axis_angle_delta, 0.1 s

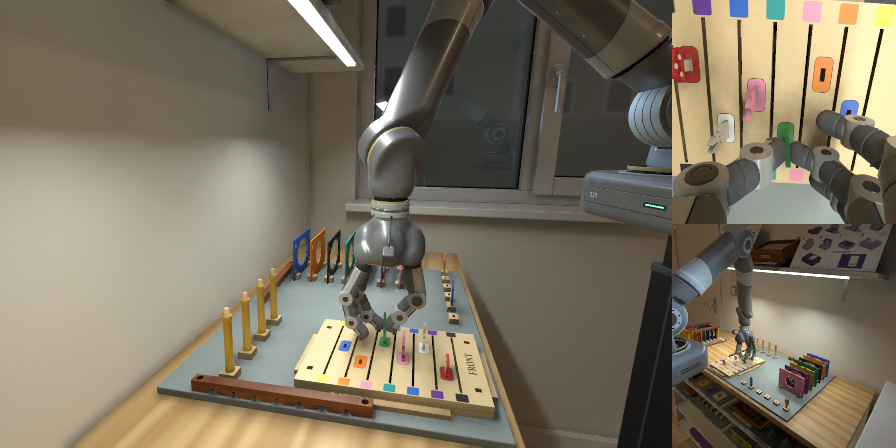R 548 44 73, 0 0 -100, 97 -23 0, 0, tips 0 -9 176, 30 37 178, 0 12 176, -30 37 178. Base. Camera 652 612 361, -3 -98 -21, -100 3 1

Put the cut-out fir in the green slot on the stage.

position: 0.0 0.0 -0.5; rotation: -0.07 -0.95 0.31 0.2; thumb: 0.0 1.4 -0.6; index: 0.0 0.0 0.0; middle: 0.0 -1.5 -0.7; ring: 0.0 0.0 0.0
base: 0.0 0.0 0.0
